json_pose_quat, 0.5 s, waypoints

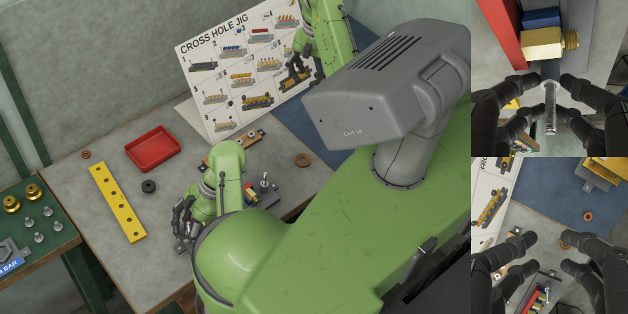R 530 -377 224, 0 0 -100, -88 -47 0, 24, tips 18 -20 146, 18 20 147, -18 20 146, -18 -20 147. L 430 89 55, 8 46 -88, -99 17 0, 19, tips 18 18 147, 18 -17 147, -18 -8 144, -18 7 143. Base. Camera -155 405 1210, 48 -38 -79, -62 -79 1
{"right": {"position": [0.530, -0.377, 0.224], "rotation": [0.002, -0.857, 0.515, -0.001], "gripper": 0.024, "thumb": [0.018, -0.020, 0.146], "index": [0.018, 0.020, 0.147], "middle": [-0.018, 0.020, 0.146], "ring": [-0.018, -0.020, 0.147]}, "left": {"position": [0.430, 0.089, 0.055], "rotation": [0.185, -0.625, 0.742, 0.155], "gripper": 0.019, "thumb": [0.018, 0.018, 0.147], "index": [0.018, -0.017, 0.147], "middle": [-0.018, -0.008, 0.144], "ring": [-0.018, 0.007, 0.143]}, "base": [0.000, 0.000, 0.000]}

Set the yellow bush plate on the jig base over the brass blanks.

{"right": {"position": [0.529, -0.378, 0.224]}, "left": {"position": [0.430, 0.089, 0.067], "rotation": [0.184, -0.624, 0.742, 0.158], "gripper": 0.045, "thumb": [0.018, 0.032, 0.146], "index": [0.018, -0.033, 0.146], "middle": [-0.018, -0.029, 0.146], "ring": [-0.018, 0.029, 0.145]}}
